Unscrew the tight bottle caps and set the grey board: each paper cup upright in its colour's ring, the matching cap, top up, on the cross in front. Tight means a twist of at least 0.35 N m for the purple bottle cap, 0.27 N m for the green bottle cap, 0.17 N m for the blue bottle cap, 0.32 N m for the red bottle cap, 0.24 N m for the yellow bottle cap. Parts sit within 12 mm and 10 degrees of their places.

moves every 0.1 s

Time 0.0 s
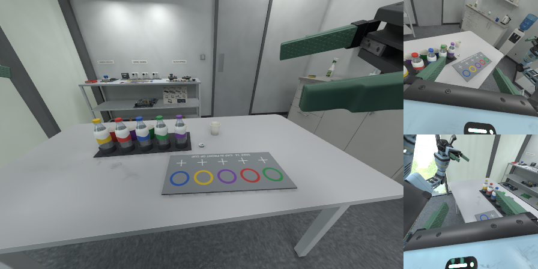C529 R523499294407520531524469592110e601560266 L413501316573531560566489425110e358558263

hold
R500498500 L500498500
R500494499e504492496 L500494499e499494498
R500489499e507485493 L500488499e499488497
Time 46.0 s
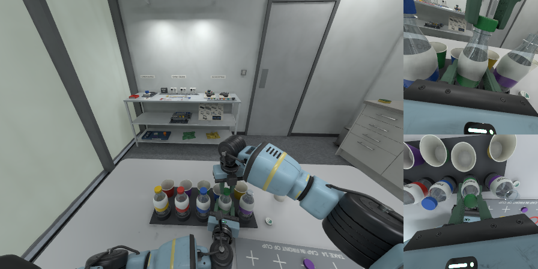C529 R525615344501600501597499522029e575565285 L525636348522517596598499478053e438618283

R500501499498443501500
R500501499498442501500
R499501499498442501500
R499501499498443500500
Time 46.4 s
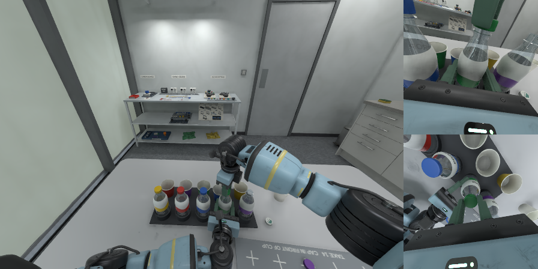C529 R525615345500600501556499583029e575563286 L525636348522518596598500478053e438618283

R499501498498443501500
R500501498498443501500
R500501498498443500500
R500501498497443500500
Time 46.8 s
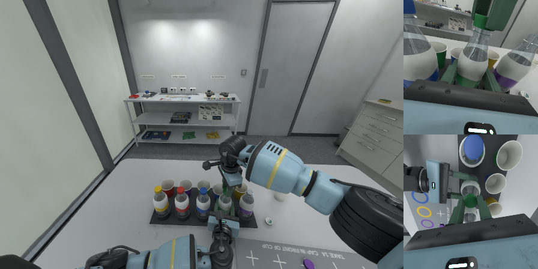C529 R525614345500600502466498594029e576561286 L525636348522518596598499478053e438618283

R499501498497442500500
R500501498498443500500
R500501498498443499500e497500501
R500501499498443499500
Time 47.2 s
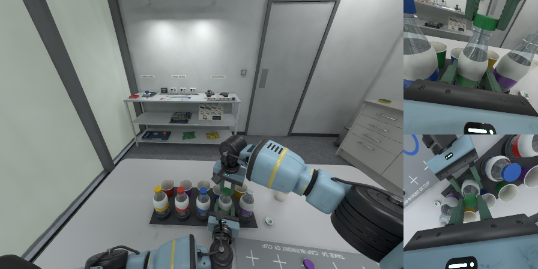C529 R525614344499600502407499537029e576560286 L525635348522517596598499478053e437618283

R500501499498442499500
R500501499499444499500
R500501499499453499500
R500501499499463499511
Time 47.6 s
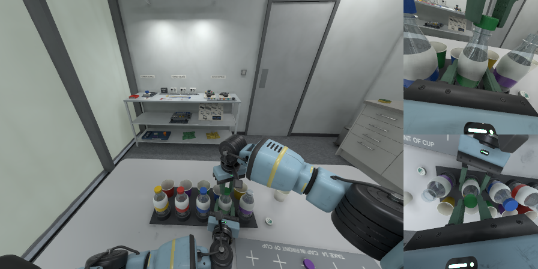C529 R525614344499600501407500464029e576559286 L525635348522517596598499478053e437618283

R500501499499479499500
R500501500499493499500
hold
R500500500500502500500
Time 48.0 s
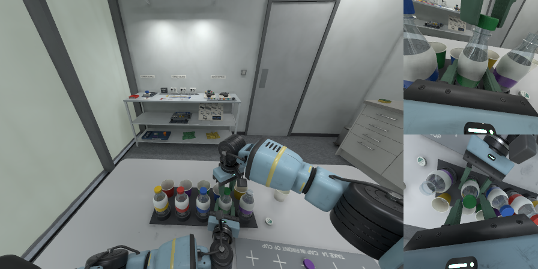C529 R525614344500600500412500453040e576558286 L525635348522518596598500478053e438618283

R501500500500514500500
R501500500500530500500
R500500500500544500500
R500500500500553500500
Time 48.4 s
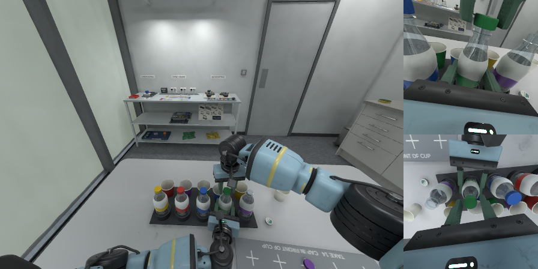C529 R525614344500600500400500500040e576559286 L525635348522518596598500478053e438618283

R500501501500558499500
R500501501500559499500
R499500500500558500500
R500500500501558500500
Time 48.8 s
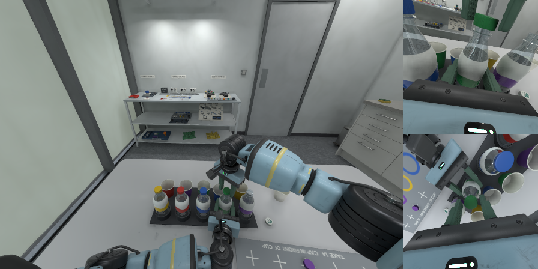C529 R525614344500600500436500577040e575560286 L525635348522518596598500478053e438618283

R501500500501559499500
R500500500500559499500e498507499
R499500500500559500500
R500501500500559500500
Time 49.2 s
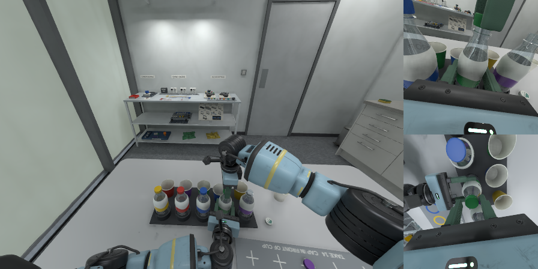C529 R525614344500600500518500598040e575563286 L525636348522518596598500478053e438618283

R501500500500558500500
R500500501500558499500
R500500501500558499500
R499501500500559499500
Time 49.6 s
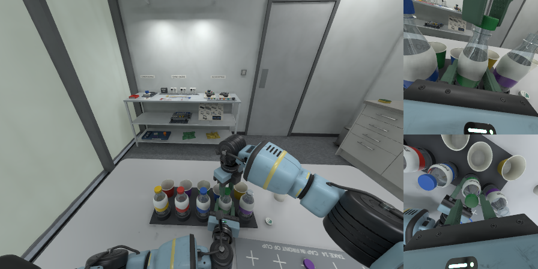C529 R525614344500600500587500550040e575564286 L525636348522518596598500478053e438618283

R500500500501559499500
R500500500501559500500
R500500500500558500500
R500500500500558500500
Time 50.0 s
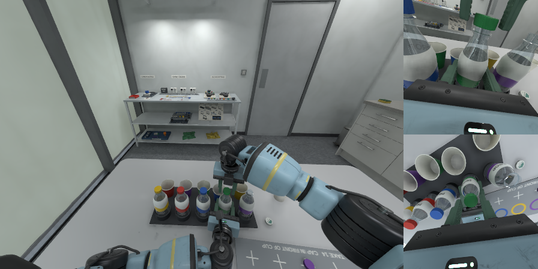C529 R525614344500600500594500465040e574566285 L525636348522518596598500478053e438618283

R499500500500559499500
R500500500500559499500e496510498
R500500501500558500500
R500501500500558500500
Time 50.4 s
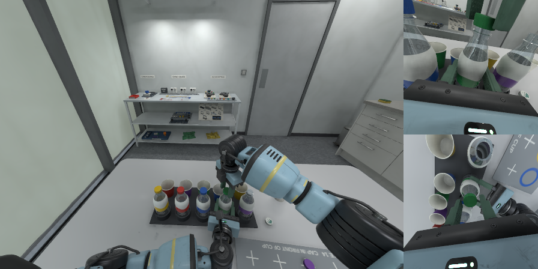C529 R525614344500600500534500406040e573570285 L525636348522518596598500478053e438618283

R500500500500558499500
R500500500500557499500
R500500501500549500500
R500501501500538500500
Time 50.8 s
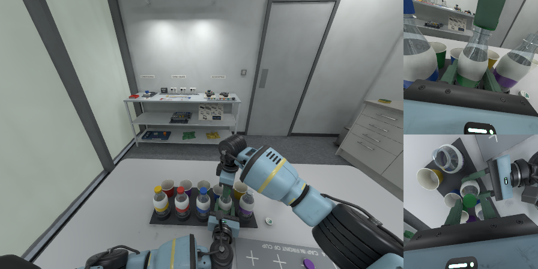C529 R525614344500600500459500409040e572573284 L525636348522518596598500478053e438618283

R500501500500522500500
hold
hold
hold
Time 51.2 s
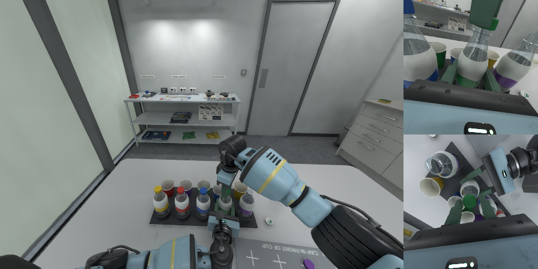C529 R525614344500600500447500415040e571574284 L525636348522518596598500478053e438618283

R500500500500500500460
hold
hold
hold
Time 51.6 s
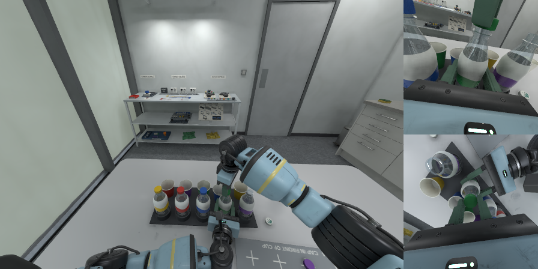C529 R525614344500600500447500415030e571573284 L525635348522517596598500478053e438618283

R499500500500492500500
R499500500500478500500
R500500500499463500500
R500500500499450500500
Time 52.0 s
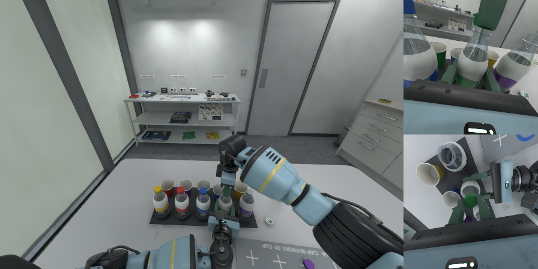C529 R525614344500600500484500401030e572572284 L525636348522517596598500478053e438618283

R500500500499443501500
R499500499499442501500
R499500499499442501500
R499500499499441501500
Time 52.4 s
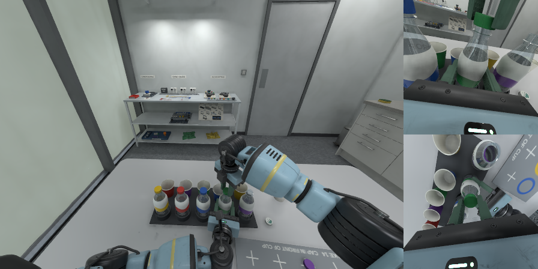C529 R525614344500600501565500424030e573569285 L525636348522518596598499478053e438618283

R500500500499441501500
R500500500499441501500
R500500500499441501500
R499500500499441500500
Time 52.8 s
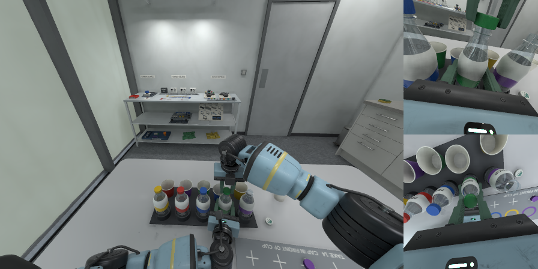C529 R525614344500600500600500502030e575565285 L525636348522518596598500478053e438618283

R499500500499441501500
R499500499499441501500
R499500499499442501500
R499500499498442501500
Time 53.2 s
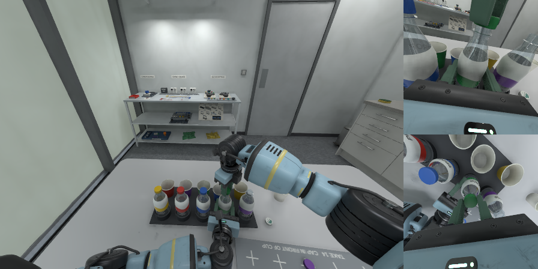C529 R525614344501600501571498570030e575563286 L525636348522518596598499478053e438618283

R499500499498441501500
R499500499498441501500
R499500499498441501500
R499500499497441501500e498500500
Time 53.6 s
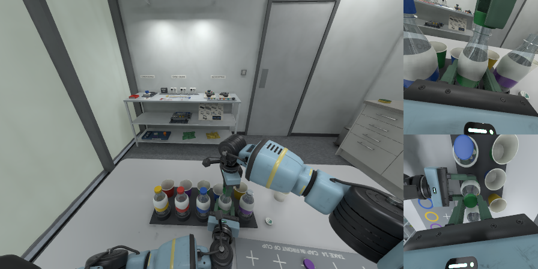C529 R525614345500600502492498600030e576561286 L525636348522518596598499478053e438618283

R499500498497442500500
R499500498498442500500
R500500498498441500500
R500500498497441500500
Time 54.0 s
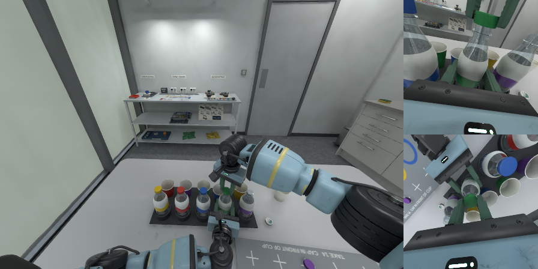C529 R525614344499600502413498549030e577560286 L525635348522517596598499478053e437618283

R500500499497441499500
R500500499498441499500
R500500499499447499500
R501500499499456499500
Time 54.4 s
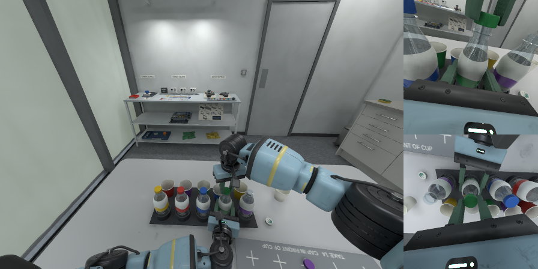C529 R525614344500600501405500470030e576558286 L525635348522517596598499478053e438618283

R500500499499470500511
R500501499499486500500
hold
hold
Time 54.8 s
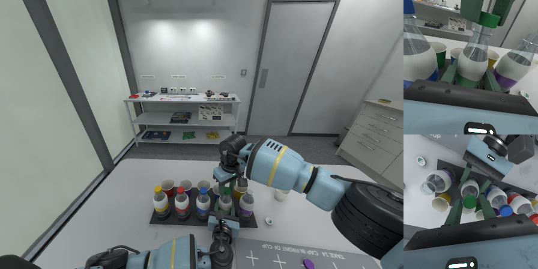C529 R525614344499600500412499452041e576558286 L525636348522518596598500478053e438618283

R501500501500508499510
R501499501500521499500
R500500500500534500500
R500500500500546500500
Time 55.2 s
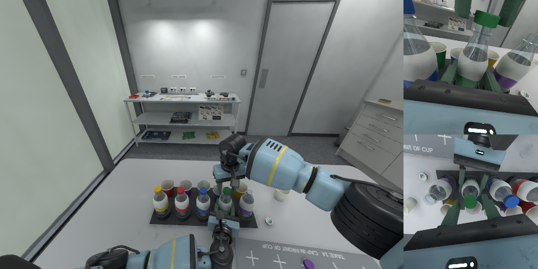C529 R525614344500600500401500488051e576558286 L525636348522518596598500478053e438618283

R500500500500553499500
R500500501500555499500
R500501501501555500500
R500501500501555500500
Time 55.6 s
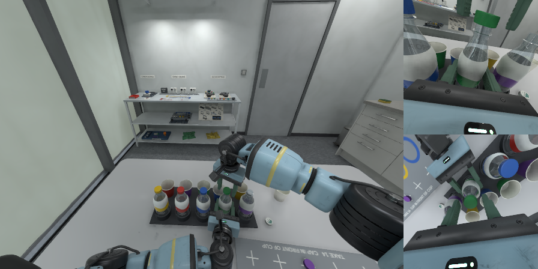C529 R525614344500600500423500564051e576559286 L525636348522518596598500478053e438618283

R500500500502555500500
R500500501505553499500e502506499
R501500501508552498500e504511497
R500500501511551499500
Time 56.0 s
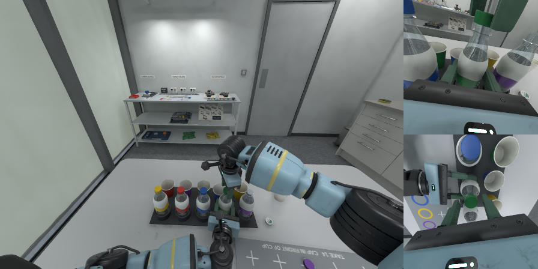C529 R525614344503600506482494598051e577562285 L525636348522518596598500478053e438618283

R500500501513550500500
R501500502515550501500
R501500502517550503500
R500499501519549506500e503514496
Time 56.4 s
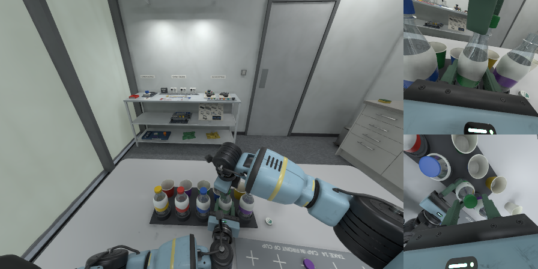C529 R525613345513596525560472575051e579565284 L525636348522518596598500478053e438618283

R500499501520548508500
R501499501521548510500
R501499501522548513500
R500499501522548516500
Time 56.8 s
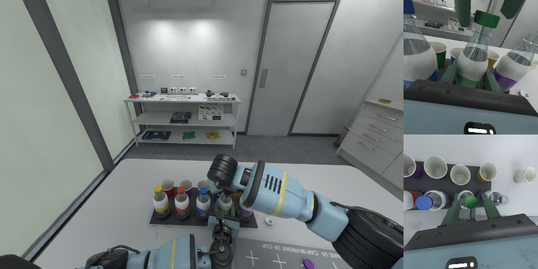C529 R526613345521588543596473507051e579572282 L525636348522518596598500478053e438618283

R500499501521546517490
R500499501518538516500e498507499
R500500501513528514460e503493502
R501499501507515508460
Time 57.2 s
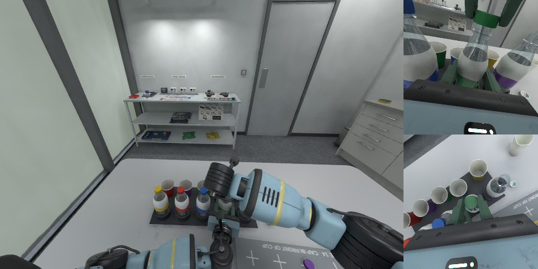C529 R526612345527582550589499455030e579576281 L525636348522518596598500478053e438618283

hold
hold
R499500501501498501500e503496500
R498500501501489501500e515488500
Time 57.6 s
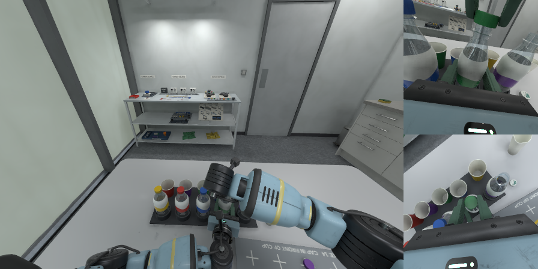C529 R526613346526582551590499456030e579575282 L525636348521517596598500478053e438618283

R498500501500478501500
R498500500500467501500
R497500500500460502500e539493486
R497500499500458502500
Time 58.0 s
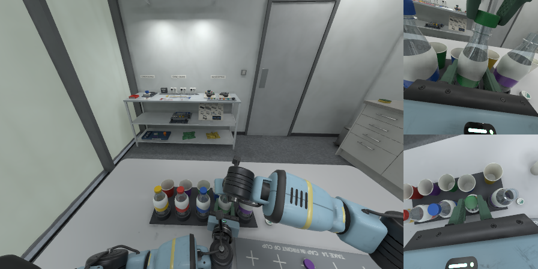C529 R525612346498582557600499505030e592570278 L525635348521518596598501478053e437618283

R496499499499458502500e531499483
R496499499499459502500e524500486
R496499499499461502500e518496490
R496498498499463502500
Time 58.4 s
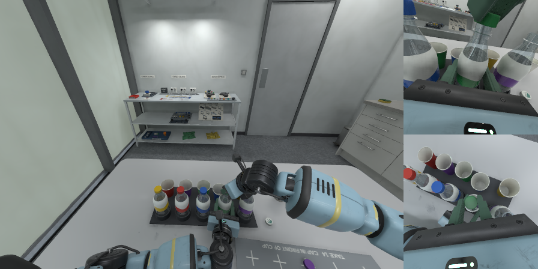C529 R524612346467582546580498560030e603568273 L525635348521518596598501478053e437618283

R496498498499464502500
R496497498499464503500
R496497497499465503500
R497497497499466502500
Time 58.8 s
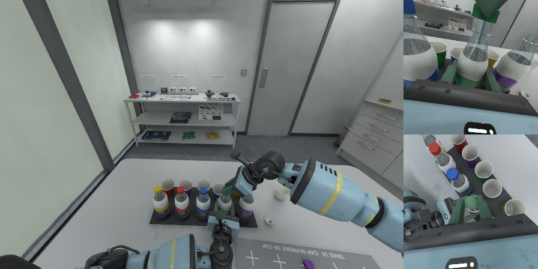C529 R523611345447582523539500592029e603568273 L525635348522517596598500478053e437618283

R500500498499469500500
R500500499500475500500
R500500500500486500500
R500500500500495500500
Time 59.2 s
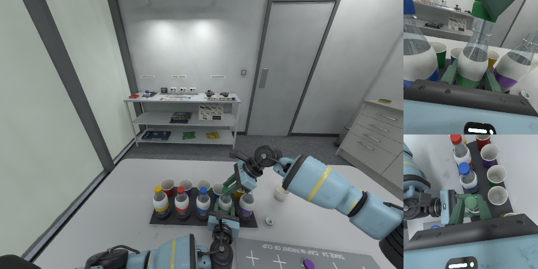C529 R523611344442582506510500599029e597568276 L525635348522518596598500478053e438618283

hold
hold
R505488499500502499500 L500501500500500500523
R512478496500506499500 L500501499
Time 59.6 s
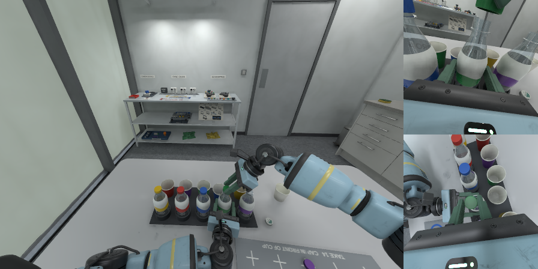C529 R524607344443582507512500599029e598567276 L525636348522518596598500478068e438618283

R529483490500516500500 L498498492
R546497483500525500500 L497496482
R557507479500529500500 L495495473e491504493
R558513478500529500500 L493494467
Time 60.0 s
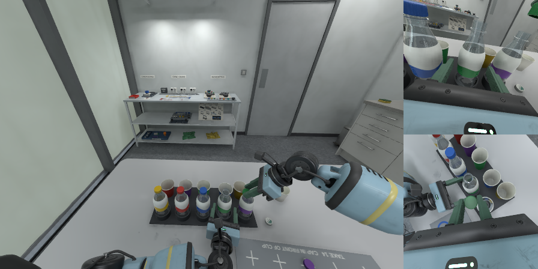C529 R544606337450582527547499588029e616565263 L523634339522518596597500478076e435619281

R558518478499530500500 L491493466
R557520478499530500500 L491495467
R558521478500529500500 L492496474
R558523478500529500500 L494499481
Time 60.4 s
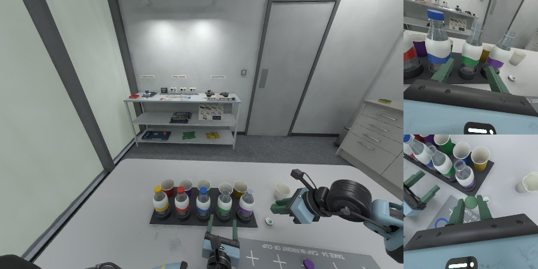C529 R570615327466582546580500560029e631566241 L520632327522518596597500478076e431622276

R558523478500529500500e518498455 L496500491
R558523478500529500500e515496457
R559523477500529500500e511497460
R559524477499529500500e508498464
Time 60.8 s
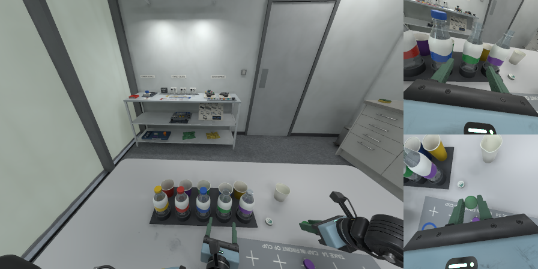C529 R595625317488582556598500521029e638565221 L519632325522518596598500478076e430623275

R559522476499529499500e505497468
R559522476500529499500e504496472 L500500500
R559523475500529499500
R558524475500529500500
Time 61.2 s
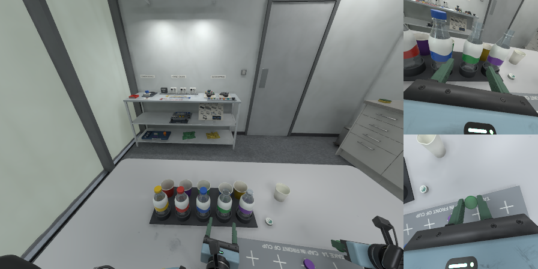C529 R621635306513582556598500478029e640564209 L519632325522518596598500478076e430623275

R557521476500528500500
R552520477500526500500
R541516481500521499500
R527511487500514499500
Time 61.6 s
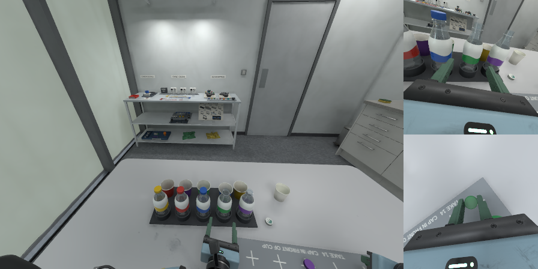C529 R641643297531582549584500446029e640563203 L519632325522518596598500478076e430623275

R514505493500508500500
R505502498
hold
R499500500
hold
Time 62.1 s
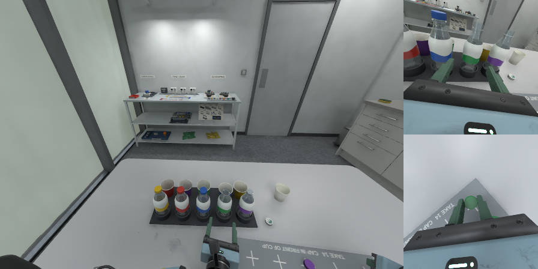C529 R643644296533582547582500442029e640564203 L519632325522518596598500478076e430623275

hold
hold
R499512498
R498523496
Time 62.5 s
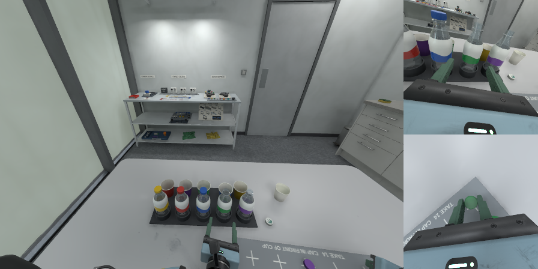C529 R643647295533582547582500443029e640564203 L519632325522518596598500478076e430623275

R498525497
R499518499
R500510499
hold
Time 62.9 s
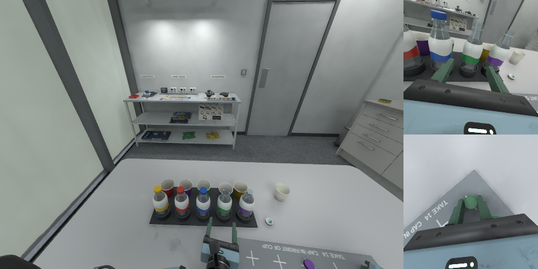C529 R642653295533582547582500442029e639568205 L519632325522518596598500478076e430623275

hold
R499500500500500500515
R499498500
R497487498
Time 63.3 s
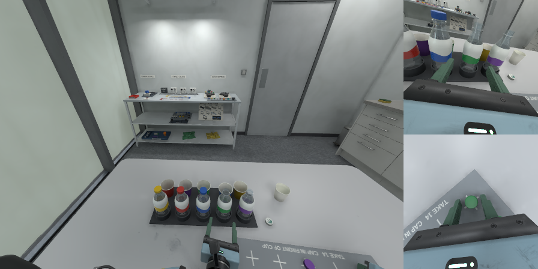C529 R642653295533582547582500442044e639568204 L519632325522518596598500478076e430623275

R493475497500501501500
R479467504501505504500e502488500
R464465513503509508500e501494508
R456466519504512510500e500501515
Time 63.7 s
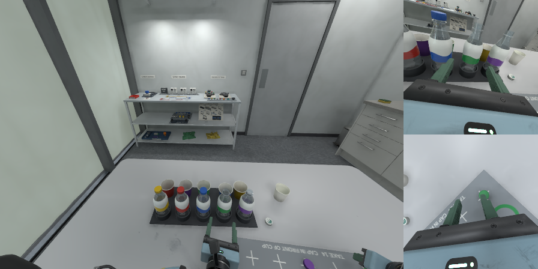C529 R631639298531583547576508435044e640564204 L519633325522517596598500478076e430623275

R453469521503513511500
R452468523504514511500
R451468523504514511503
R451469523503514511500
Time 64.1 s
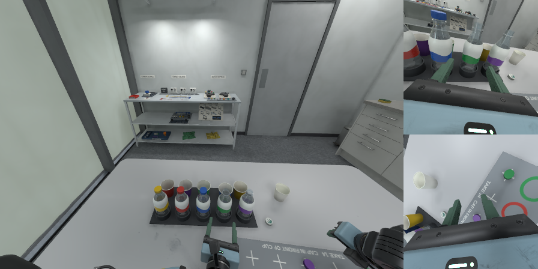C529 R610625307526585546558524422047e638568216 L519632325522518596598500478076e430623275

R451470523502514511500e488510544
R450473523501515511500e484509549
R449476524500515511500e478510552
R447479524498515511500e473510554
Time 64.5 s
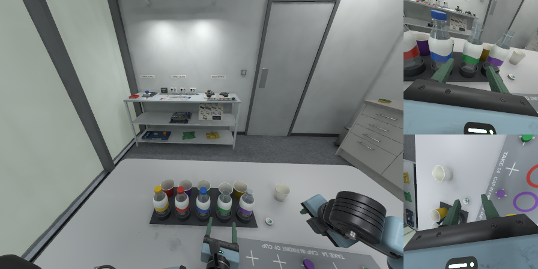C529 R588613317521588542535533412047e631573236 L519632325522517596598500478076e430623275

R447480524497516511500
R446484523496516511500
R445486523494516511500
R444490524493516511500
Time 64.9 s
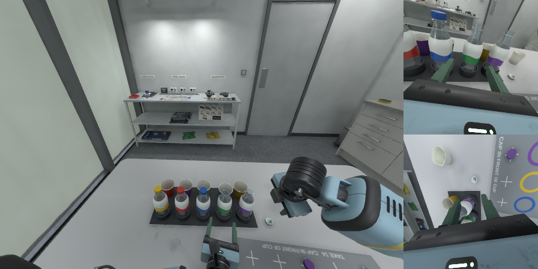C529 R564607327514594530507529405047e615576259 L519632325522518596598500478076e430623275

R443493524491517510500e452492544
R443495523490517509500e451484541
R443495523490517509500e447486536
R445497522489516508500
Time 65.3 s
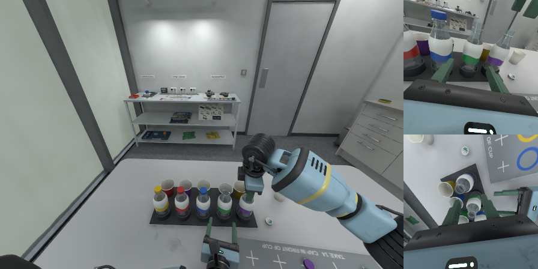C529 R539605337506599512479513403047e593572277 L519632325522518596598500478076e430623275

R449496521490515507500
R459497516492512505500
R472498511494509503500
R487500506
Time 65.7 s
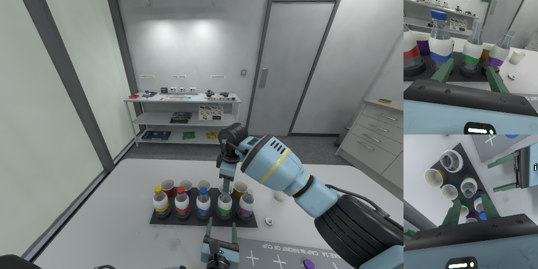C529 R524603344501600499463500407047e572567285 L519632325522518596598500478076e430623275

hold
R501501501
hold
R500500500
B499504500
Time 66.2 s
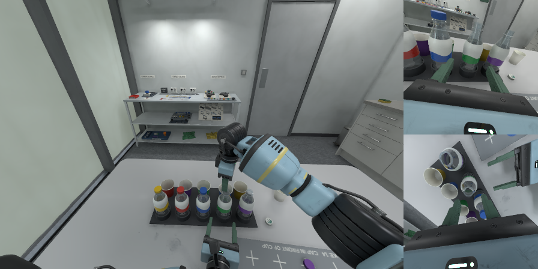C529 R523604344500600500463500407047e570567286 L519632325522518596598500478076e430623275

B498512500
B496520500
R497500500500500500500 B495526500
B494530500
